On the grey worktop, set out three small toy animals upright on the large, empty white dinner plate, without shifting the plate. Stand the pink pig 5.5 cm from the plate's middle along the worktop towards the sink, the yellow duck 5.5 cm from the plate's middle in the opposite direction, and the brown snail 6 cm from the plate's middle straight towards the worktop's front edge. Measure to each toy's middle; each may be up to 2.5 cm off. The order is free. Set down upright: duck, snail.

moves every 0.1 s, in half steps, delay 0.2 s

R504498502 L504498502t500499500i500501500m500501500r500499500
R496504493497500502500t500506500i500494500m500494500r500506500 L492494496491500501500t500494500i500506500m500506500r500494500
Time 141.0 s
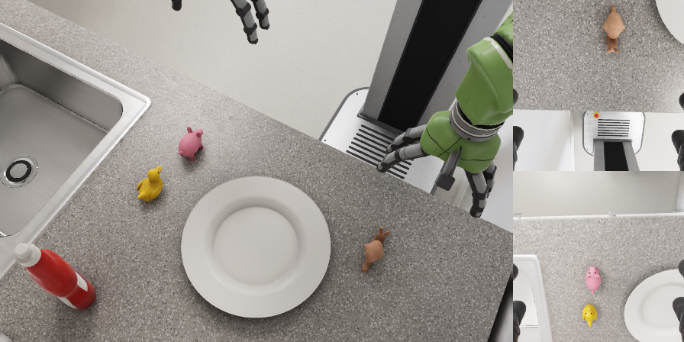C561 R486638398500600500586500449126t518426647i518574647m482574647r482426647e534603452 L568659332500600500414500551126t518574647i518426647m482426647r482574647e615614391

R483516478490500507500t500512500i500489500m500489500r500511500 L473486489479498505500t500488500i500512500m500512500r500488500
R468532464482500510500i500489500m500489500r500511500 L457478483468496507500t500489500i500512500m500512500r500488500
R457542454477502513500t500509499i500489499m500489499r500511499e479566483 L451476480464496507500t500491500i500511500m500511500r500489500e487514509
R453546448476502514500t500506500i500496500m500496500r500504500 L451476480464496507500t500494500i500511500m500511500r500489500
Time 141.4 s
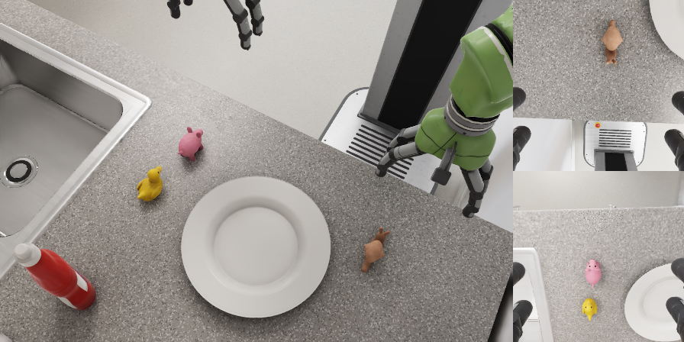C561 R483640394497600496586500449115t518435647i518566647m482566647r482434647e533606451 L564658330498600491414503550115t518565647i518435647m482435647r482565647e614615392

R454542446474502515500i500496500m500496500r500504500 L454478482466496506500t500495500i500511500m500511500r500489500
R462536454478502515500t500500501i500492501m500492501r500508501 L469482487475498505500t500495500i500504500m500504500r500496500
R471530464482502512500t500513502i500472500m500472500r500528500 L489492495t500493500i500504500m500504500r500496500
R483516475487500509500t500501500i500500499m500500499r500500499 L502498499t500500501
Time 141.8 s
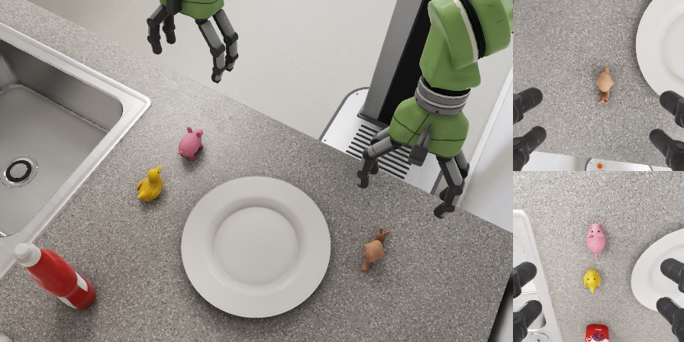C561 R473649383489597480585500448101t518442647i518558647m482558647r482442647e529619447 L554653325495594467412511546093t518557647i518448647m482448647r482552647e610618397

Rt500510500i500490500m500490500r500510500 Lt500493500i500518499m500518499r500482499
R502498499t500494498i500515499m500515499r500485499 L504498502t500500499i500502500m500502500r500498500
Lt500497499i500503500m500503500r500497500
Lt500499500i500492500m500492500r500508500
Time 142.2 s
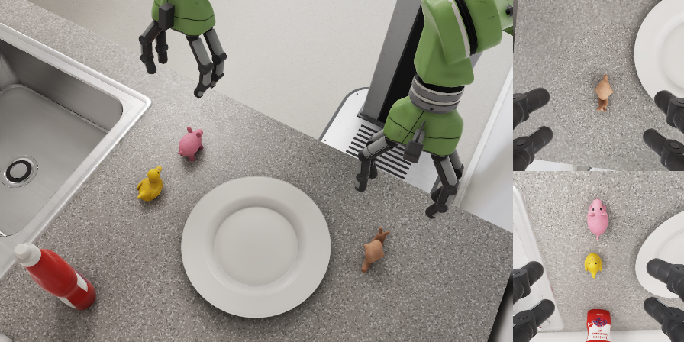C561 R469652378484595474585500448082t518449648i518547647m482547647r482453647e527625446 L553653324494593465412512546079t518552647i518456647m482456647r482544647e610619397

Lt500498500
hold
R504498502 L506498501
L507498503
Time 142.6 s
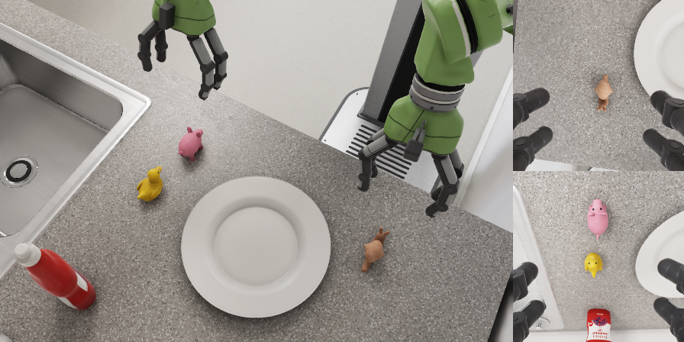C561 R469652378484595474585500448098t518443646i518557647m482557647r482443647e527626446 L553652324494593465412512546082t518550647i518451647m482451647r482549647e609619397

R505496504
hold
hold
R501500502
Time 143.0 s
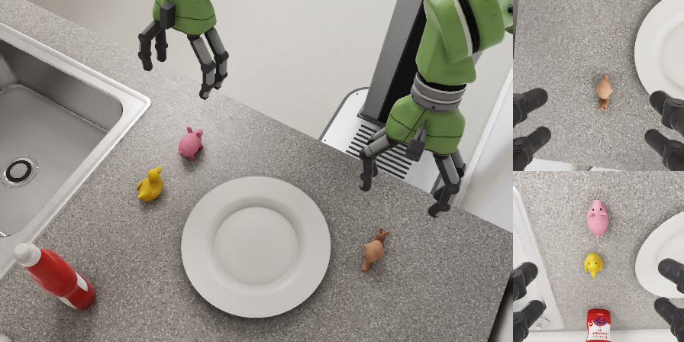C561 R470652379484595474585500448098t518443646i518557647m482557647r482443647e528626446 L553652324494593465412511546083t518549647i518450647m482450647r482550647e610620398

R501508502e498498497 L503508501e496518493
R503520501 L503520501e497532495
R504534502e498538497 L503536501e498542497
R503546501e497554495 L501546502e498548497
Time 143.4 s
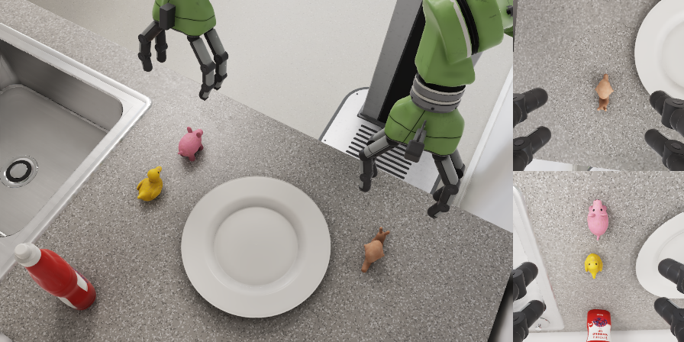C561 R469654379484595474585500448098t518443646i518557647m482557647r482443647e528626447 L553654324494593465412512546083t518549647i518450647m482450647r482550647e610621397

R503556501e498560497 L501556502e499556498
R503564501e499560498 L502562503e500558500
R504558502e500554500 L504558502e500554500
R502546503e499548498 L504548502e499548498
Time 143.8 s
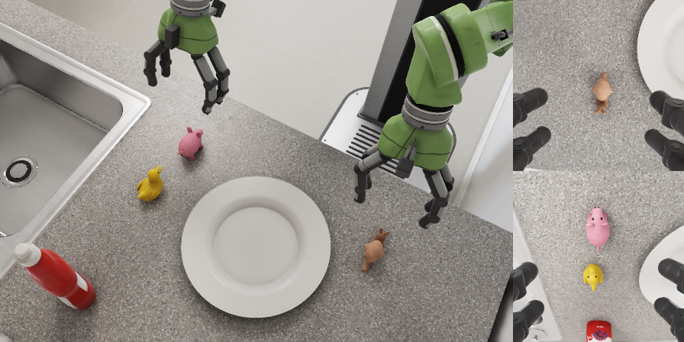C561 R469664379484595474585500448098t518443646i518557647m482557647r482443647e528635447 L553664324494593465412511546083t518549647i518450647m482450647r482550647e609631397

R502540503e498544497 L504544502e498546497
R503544501e498546497 L504546502e499546498
R503546501e498546497 L503546501e498546497
R503544501e498546497 L503544501e498546497
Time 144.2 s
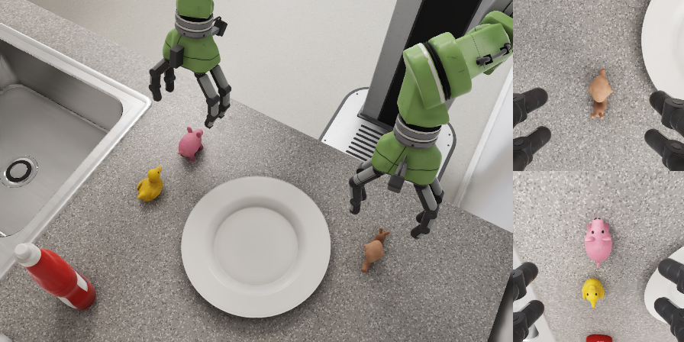C561 R469675379484595474585500448098t518443646i518557647m482557647r482443647e528646447 L553675324494593465412511546083t518549647i518450647m482450647r482550647e610641397

R504538502e498542497 L503540501e498544497
R504526502e498532497 L503528501e498534497
R503510501
hold
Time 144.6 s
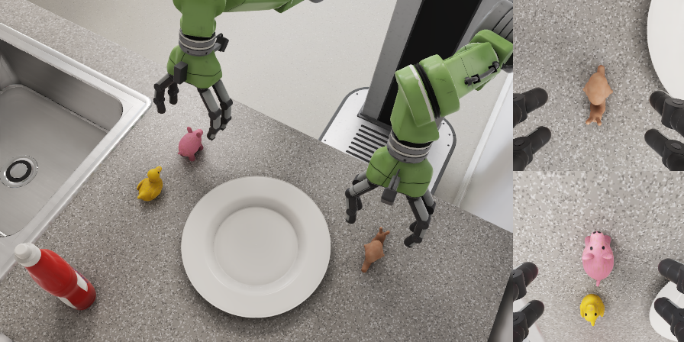C561 R470684379484595474585500448098t518443646i518557647m482557647r482443647e528656447 L553684324494593465412512546083t518549647i518450647m482450647r482550647e610651397

hold
hold
hold
R498516497t500506500i500498500m500498500r500502500 L502512496498500501500t500497500i500502500m500502500r500498500
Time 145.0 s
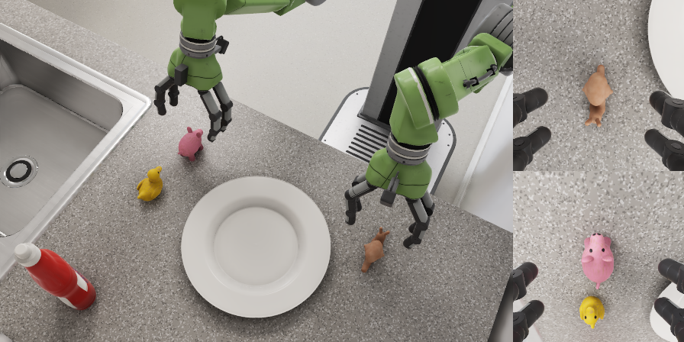C561 R470685379484595474585500448098t518443646i518557647m482557647r482443647e528658446 L553685324494593465412512546083t518549647i518450647m482450647r482550647e609653397

R494534492500502500500t500511500i500492500m500492500r500508500 L502526492497502502500t500491500i500508500m500508500r500492500
R492546488t500514500i500488500m500488500r500512500 L501534487497502502500t500487500i500512500m500512500r500488500
R494544487t500509500i500488500m500488500r500512500 L503534486497502502500t500490500i500512500m500512500r500488500
R495544489i500488500m500488500r500512500 L501532487t500492500i500512500m500512500r500488500
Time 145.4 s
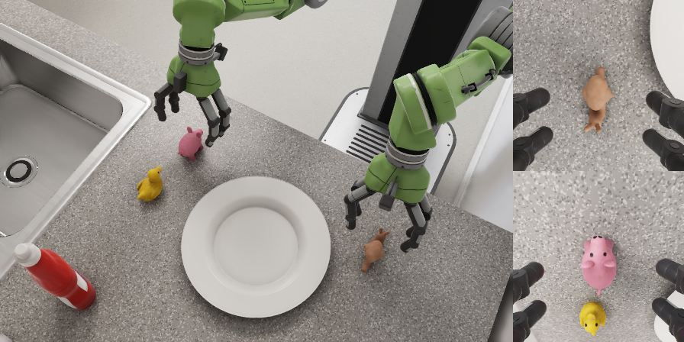C561 R468689377484595474585500447087t518451646i518553647m482553647r482447647e527659446 L553688323493593464412511546074t518544647i518454647m482454647r482546647e610655397

R495540489t500502500i500495500m500495500r500505500 L501534487497500502500t500498500i500507500m500507500r500493500
R497534492498502501500t500503500i500495500m500495500r500505500 L498530487t500491499i500513498m500513498r500487498
R498526494t500494500i500498500m500498500r500502500 L499530488t500498500i500502500m500502500r500498500
R501514497t500506500i500483498m500483498r500517498 L501526490t500495500i500503500m500503500r500497500
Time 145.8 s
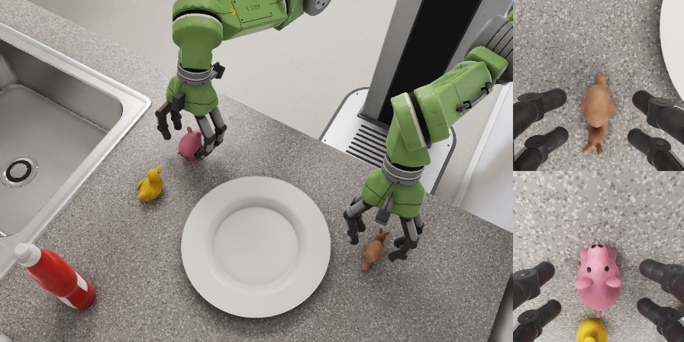C561 R467698375484595474585500447068t518457646i518541647m482541647r482459647e527663445 L553695320492592462412511546052t518535647i518467647m482467647r482533647e610659397

Rt500503500i500498500m500498500r500502500 L503522493t500489498i500515497m500515497r500485497
Rt500510500i500490499m500490499r500510499 L501512497t500498500i500501500m500501500r500499500
R502498503t500501500i500507501m500507501r500493501
Li500492502m500492502r500508502
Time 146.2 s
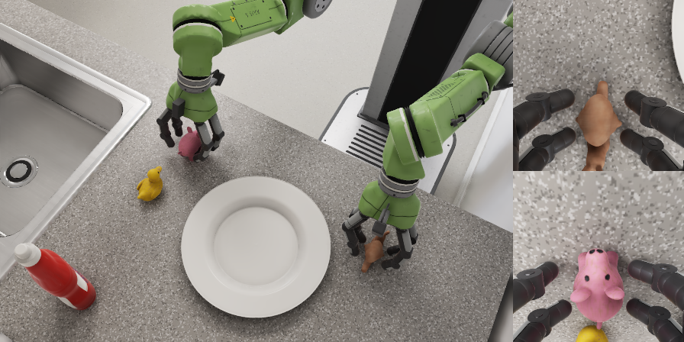C561 R466701374484595474584500446056t518461646i518533646m482533646r482467646e527664445 L552701318492592462412511546033t518525646i518477645m482477645r482523645e610661396

hold
Rt500503500i500496500m500496500r500504500 Lt500498500i500502500m500502500r500498500
Rt500505500i500495500m500495500r500505500 Lt500495500i500505500m500505500r500495500
Rt500505500
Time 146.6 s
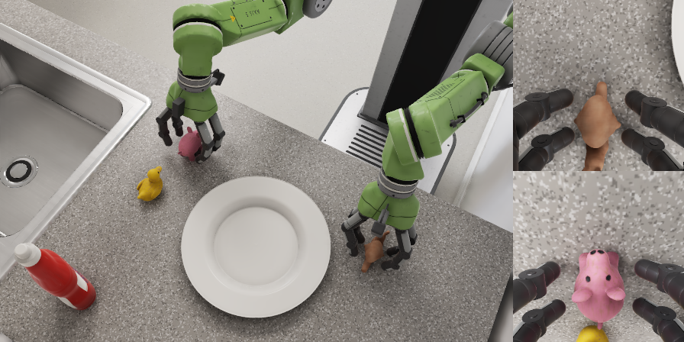C561 R466701374484595474584500446061t518462646i518538647m482538647r482462647e527664445 L552701318492592462412511546042t518529646i518471647m482471647r482529647e610661396

Rt500505500i500495500m500495500r500505500 Lt500496500i500505500m500505500r500495500
Rt500505500i500495500m500495500r500505500 Lt500496500i500505500m500505500r500495500
Rt500505500i500495500m500495500r500505500 Lt500496500i500505500m500505500r500495500
Rt500505500i500495500m500495500r500505500 Lt500496500i500505500m500505500r500495500
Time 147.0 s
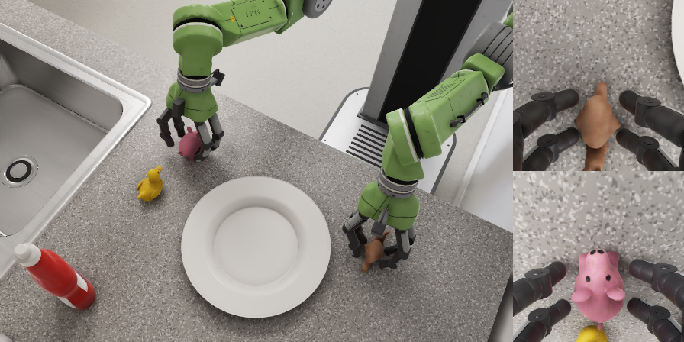C561 R466701374484595474584500446048t518468647i518532647m482532647r482468647e527664445 L552701318492592462412511546031t518523646i518477647m482477647r482523647e610661396

Rt500505500i500495500m500495500r500506500 Lt500496500i500505500m500505500r500495500
Rt500505500i500494500m500494500r500506500 Lt500496500i500505500m500505500r500495500
Rt500505500i500495500m500495500r500505500 Lt500496500i500505500m500505500r500495500
Rt500505500i500494500m500494500r500506500 Lt500496500i500505500m500505500r500495500
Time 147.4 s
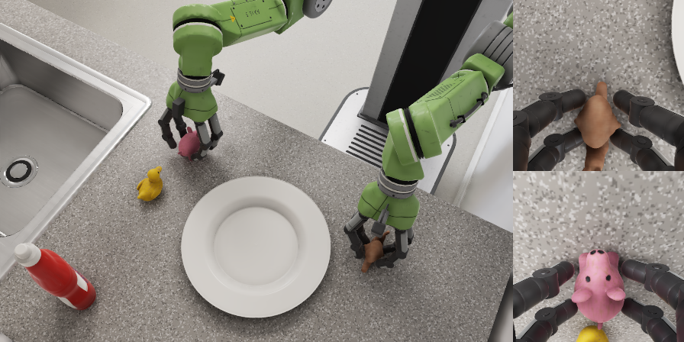C561 R466701374484595474584500446036t518474647i518526647m482526647r482474647e527664445 L552701318492592462412511546020t518518646i518483647m482483647r482517647e610661396

Rt500505500i500494500m500494500r500506500 Lt500496500i500505500m500505500r500495500
Rt500502500i500498500m500499500r500506500 Lt500496500i500505500m500505500r500495500
Rt500503499i500495498m500495498r500504498 Lt500499500i500502499m500502499r500498499
Rt500505498i500492497m500492497r500507497 Lt500497499i500507497m500507497r500493497
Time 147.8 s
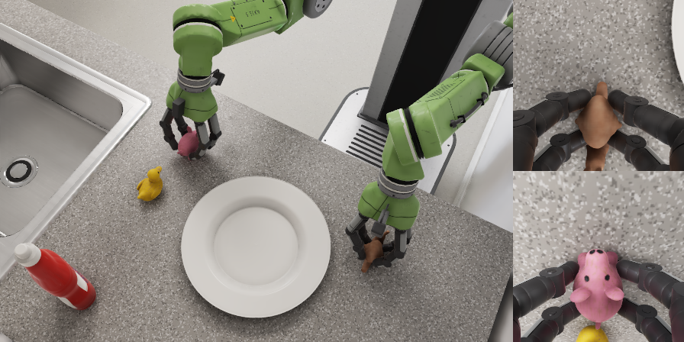C561 R466701374484595474584500446028t518478647i518522647m482522647r482479647e527664445 L552701318492592462412511546012t518514647i518487647m482487647r482513647e610661396

Lt500496498i500508496
L503496501i500507497
R504488502 L504486502i500506498r500493497
R504474502 L504474502i500505498
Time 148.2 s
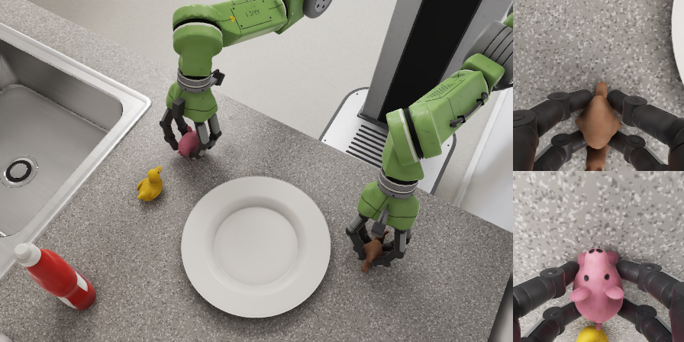C561 R466701374484595474584500446026t518479646i518521647m482521646r482480646e527664445 L552701318492592462412511546009t519513646i518488646m482488646r482513647e610661396

R503460501m500495498r500503499 L503462501
R503452501 L503454501
R501452502 L503454501
R501460502 L504462502
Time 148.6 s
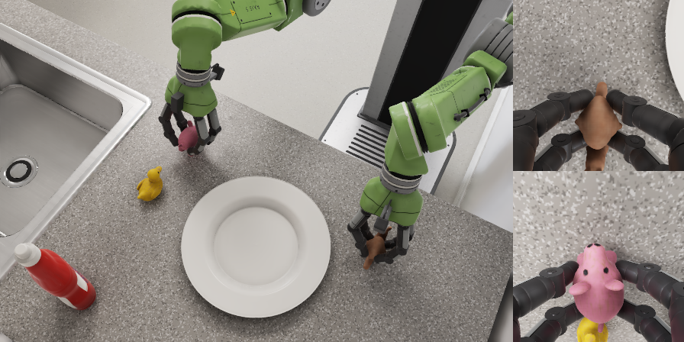C561 R466696374484595474584500446026t519478647i518520646m482520646r482483646e526663445 L552695317491592461412511546009t519513646i518488646m482488646r482512646e610659395

R503476501 L502476503
hold
hold
hold
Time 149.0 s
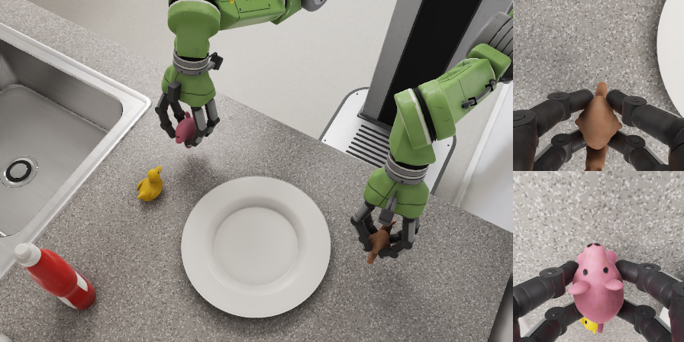C561 R466690374484595474584500446026t519478647i518520646m482520646r482483646e525659444 L552689318491592462412511546009t519513646i518488646m482488646r482512646e609655395

R514496481500502500500
R528494455500504500500
R540494427500508500500
R546494411500510500500
R550494406500510500500
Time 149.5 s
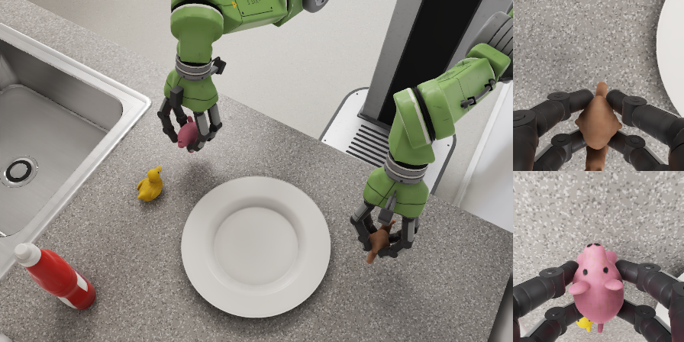C561 R468690370484595474584500445026t519478647i518520646m482520646r482483646e526657441 L552689318492592461412511546009t519513646i518488646m482488646r482512646e609655395

R552492405498510501500
R551492408498510501500
R547492413498510501500
R543494420498508501500
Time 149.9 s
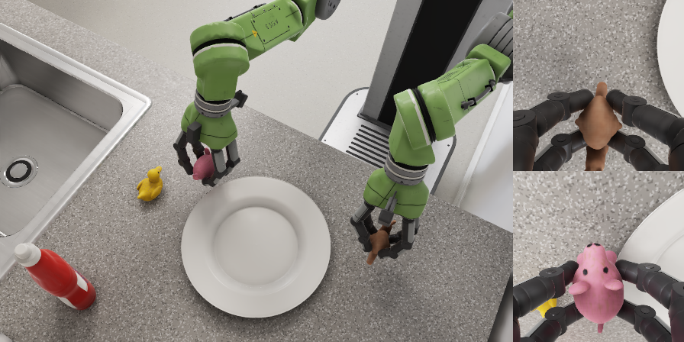C561 R477689350482595476580500439026t519478647i518520646m482519646r482483646e529651429 L552689317492592462412511546009t519513646i518488646m482488646r482512646e609655395

R538500431498508501500
R530516448497506499500
R521532467497504499500i500494498m500496500r500501500
R513540484
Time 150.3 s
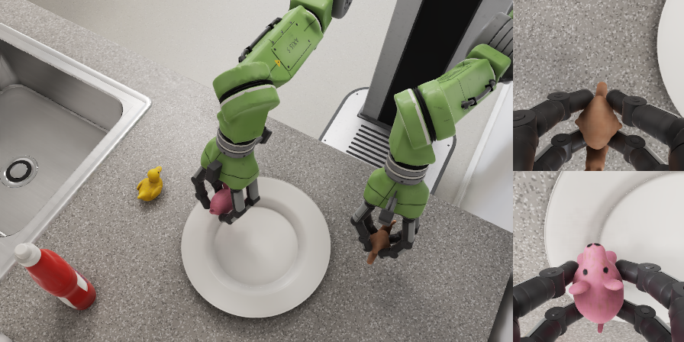C561 R486689333480596478576500434026t519478647i518520646m482519646r482483646e532638417 L552689318492592462412511546009t519513646i518488646m482488646r482512646e609655395

R506536498
R503528505
R502520506
R502508506
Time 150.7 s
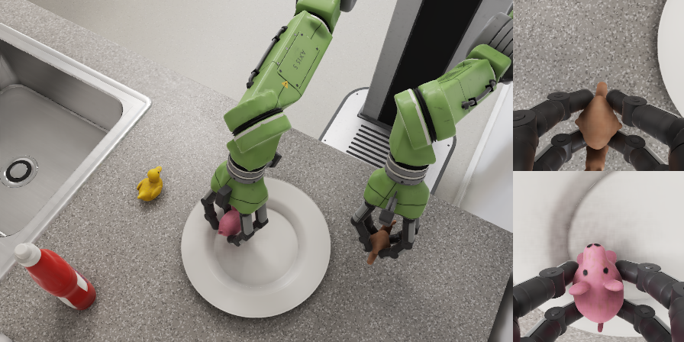C561 R489697328480595478574500433026t519478647i518520646m482520647r482482646e533632413 L552689317491592462412511546009t519513646i518488646m482488646r482512646e609655395

hold
hold
Rt500504499i500496499m500497499 L481498508500514500500
R503498508t500501500i500499500m500499500r500501500 L460500515500528500500
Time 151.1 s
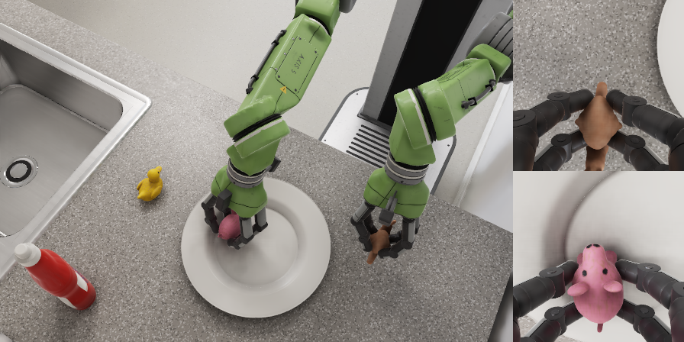C561 R488699328480595477574499433026t519478647i518520646m482519647r482482646e533632413 L552689318492592462412511546009t519513646i518488646m482488646r482512646e609655395

R503496508t500499500i500501500m500501500r500499500e499510503 L447500521500536500500
R503494508t500499500i500501500m500502500r500498500e501512502 L445500522500536500500
R504482507t500498500i500502500m500502500r500498500e502514503 L444498521498536501500
R504464507t500497500i500503500m500503500r500497500e501510504 L444498521499538503500
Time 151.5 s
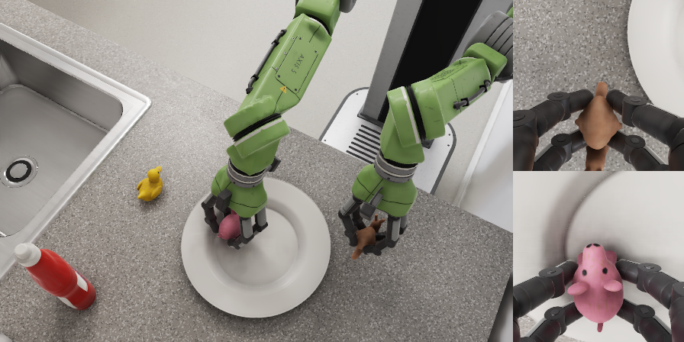C561 R488699328480595477574499433027t519477647i518520646m482520647r482482646e533633413 L545690320486592464421511560009t519513646i518488646m482488646r482512646e607655395

R502446511t500494500i500506500m500507500r500493500 L447500521501538502500
R494438516t500489500i500511500m500512500r500487500 L446498520500538500500
R472444533498496501500t500493500 L444500521498538501500
R448460552497490502500 L444500521499538503500
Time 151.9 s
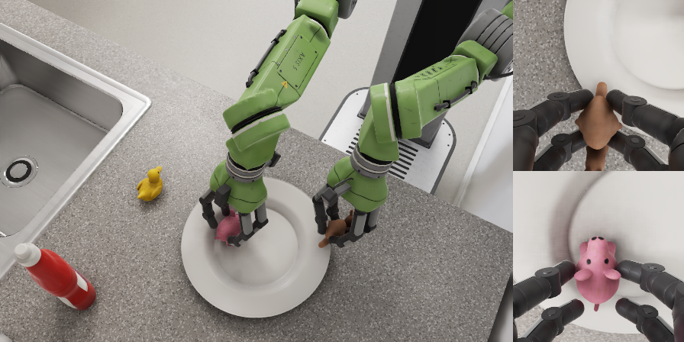C561 R488693328480595477574499433034t519474647i518524646m482523647r482478646e533636413 L533690324477592469439511578009t519513646i518488646m482488646r482512646e603652394

R429482567498488504500 L444500521501538502500
R422494570498488504500 L444498521500536500500
R420502571497488502500 L444498521498536501500
R422502570497488502500 L446500520499538503500
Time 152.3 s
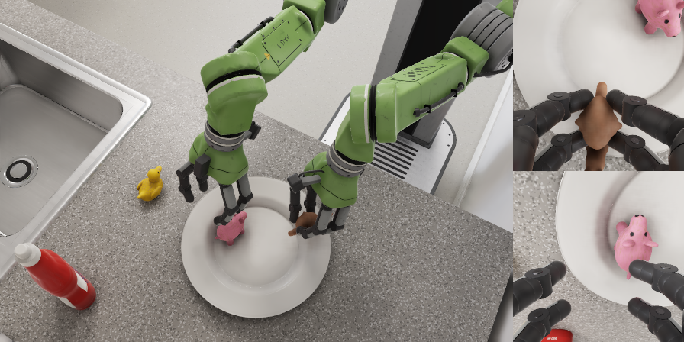C561 R478685336480594474578499437051t519467647i518533646m482533647r482467646e528643419 L521690328469592476462511592009t519513646i518488646m482488646r482512646e598647392

R425500565498488504500 L452510518499536503500
R434500559498490504500e478502517 L461520514501532502500e473472482
R446500549497492502500 L478530510501520502500
R460500537498494501500 L493532504
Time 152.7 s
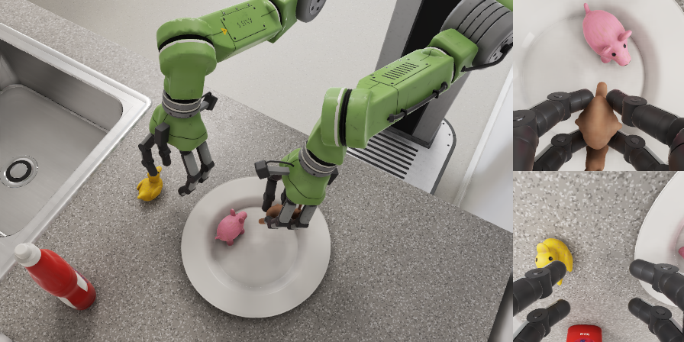C561 R461685350480593470583500444051t519467647i518533646m482534647r482467646e520650427 L508691332464592485487512599009t519513646i518488646m482488646r482512646e592640390

R478498522498496501500e484504508 L503532505498502501500e498504497
L507520503
L507510503
hold
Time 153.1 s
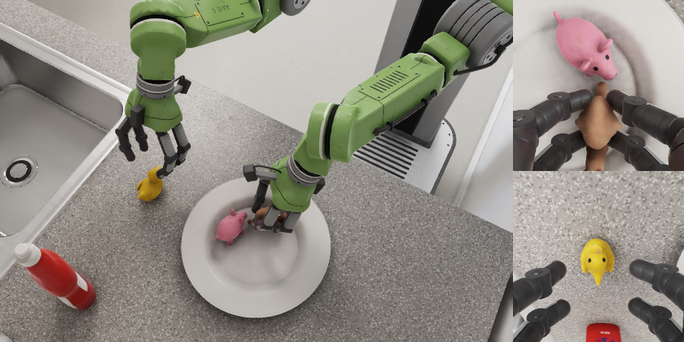C561 R452686357481593468586500448051t519467647i518533646m482534647r482467646e515650432 L505698333463592488496511599009t519513646i518488646m482488646r482512646e589639389

hold
hold
R499516496t500499500i500501500m500501500r500499500 Lt500498499i500502499m500503499r500497499
R495536489 L507498503t500501500i500501500m500501500r500500501
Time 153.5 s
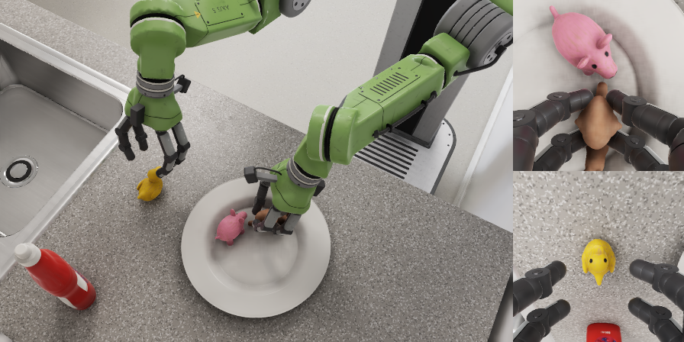C561 R452686357481593468586500448051t519467647i518533646m482534647r482467646e515651432 L505699333463592488496512599009t519513646i518488646m482488646r482512646e589640389

R493550483 L507496503i500499500m500499500r500501500
R492552481 L507494503t500502500i500498500m500498500r500502500
R494548484 L513482505t500502500i500498500m500497500r500502499
R497540488 L519466507t500503500i500497500m500497500r500503500
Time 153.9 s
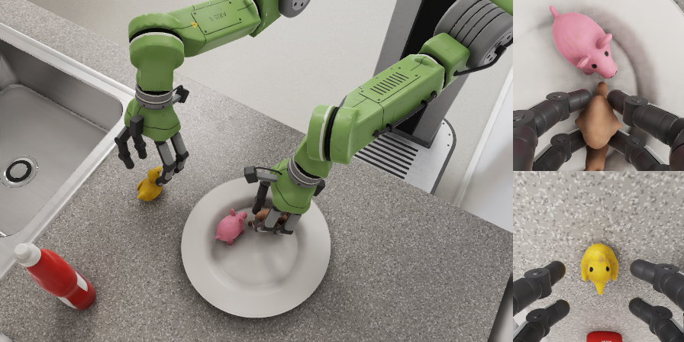C561 R451692355481593468586500448052t519466647i518534646m482534647r482466646e514650431 L505699333463592488496512599011t519514646i518487646m482487647r482513647e589640389

R496528491 L527446508t500508500i500491500m500490500r500509500
R498520494 L537436509502496499500m500492500
R502508499e497476495 L557432498505488497500e519500497
Re502486499 L573436482507478493500
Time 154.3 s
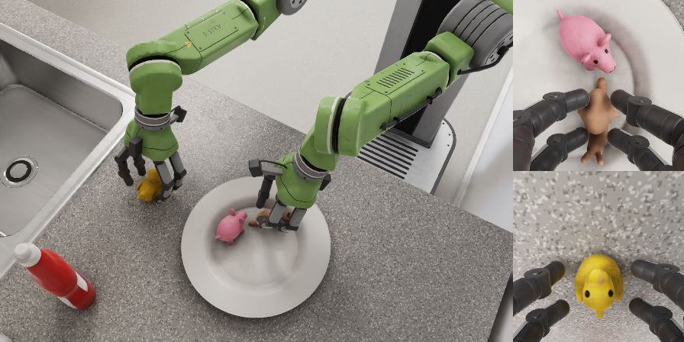C561 R448701351481593468586500448052t519466647i518534646m482534647r482466646e513646429 L507693334462592488496512599018t519518646i518483646m482483647r482517647e592641390

R507500503 L587446468510472491500
L594454461510470491500
L597460459510470491500
Ri500501500 L597460459510470491500
